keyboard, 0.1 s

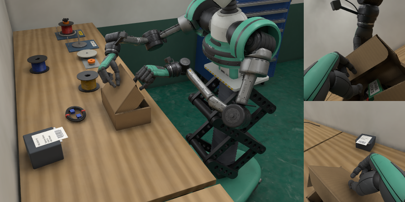R -154 610 1138, 42 78 -47, -73 -2 -69, 0, tips 15 36 124, 16 56 125, 6 43 74, -10 40 66, -21 39 59. L -60 634 1177, -68 67 -28, 62 74 28, 17, tips 15 -23 125, 16 -66 125, 7 -44 74, -10 -40 66, -22 -39 59. Base. Camera 768, 0 52 85, 100 0 0

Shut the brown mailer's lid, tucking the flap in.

R> d4 w1 thumb 0 1 0 L> d1 w1 l1 z2 index 0 -2 0
